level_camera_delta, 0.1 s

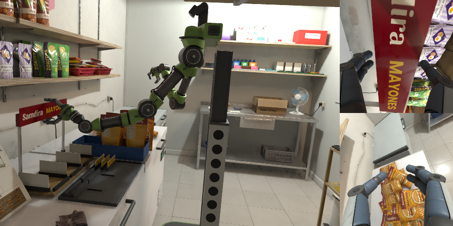R -145 123 2460, -16 63 76, 89 42 -16, 42, tips 0 -30 146, 12 29 147, -12 29 147. L -655 277 1443, -99 1 12, -1 -100 0, 103, tips 0 62 145, 12 -59 147, -12 -59 147. Base. Camera 1477, 1 17 99, 100 -6 0

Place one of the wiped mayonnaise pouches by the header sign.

R501500500500500500501t500500500i500500500m500500500 L500500500500500500499t500499500i500499500m500500500 B500500500
